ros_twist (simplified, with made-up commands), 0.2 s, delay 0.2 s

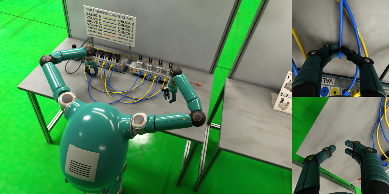R 377 -345 161, -1 1 -100, 71 70 0, 22, tips 0 -20 146, 12 20 147, -12 19 147. L 554 305 18, 7 1 -100, -20 98 -1, 10, tips 0 14 146, 12 -13 147, -12 -13 147. Base. Camera -711 -412 1293, 67 14 -73, 29 -95 8

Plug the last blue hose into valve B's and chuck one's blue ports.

right_twist: {linear: {x: 0.000, y: 0.000, z: 0.000}, angular: {x: 0.00, y: 0.00, z: 0.00}}
right_gripper: {position: 0.022}
right_thumb: {thumb_x: 0.000, thumb_y: 0.000, thumb_z: 0.000}
right_index: {index_x: 0.000, index_y: 0.000, index_z: 0.000}
right_middle: {middle_x: 0.000, middle_y: 0.000, middle_z: 0.000}
left_twist: {linear: {x: 0.000, y: 0.000, z: 0.000}, angular: {x: 0.00, y: 0.00, z: 0.00}}
left_gripper: {position: 0.000}
left_thumb: {thumb_x: 0.000, thumb_y: -0.050, thumb_z: -0.016}
left_index: {index_x: 0.000, index_y: 0.017, index_z: -0.011}
left_middle: {middle_x: 0.000, middle_y: 0.046, middle_z: -0.014}
cmd_vel: {linear: {x: 0.000, y: 0.000}, angular: {z: 0.00}}
